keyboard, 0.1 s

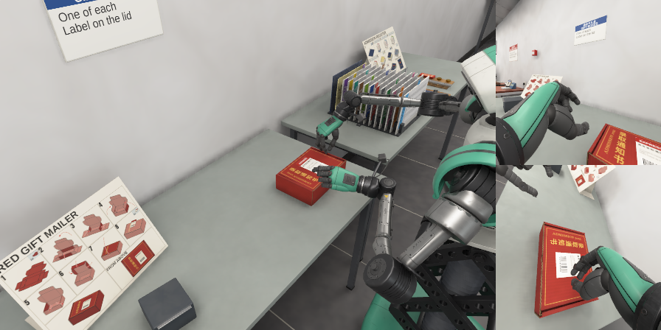R 279 786 1167, 4 100 1, -96 4 -28, 3, tips 15 36 122, 24 55 125, 6 55 125, -10 40 62, -21 40 56. L 213 741 951, -57 45 69, 76 61 23, 26, tips 15 -18 124, 15 -75 125, 6 -44 74, -10 -41 66, -21 -39 59. Base. Camera 930, -3 59 81, 100 6 0

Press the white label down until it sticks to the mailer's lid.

R> d9 r3 w2 z15 thumb 0 -2 0 index -1 2 0 middle 0 2 0 little 0 0 2 L> x1
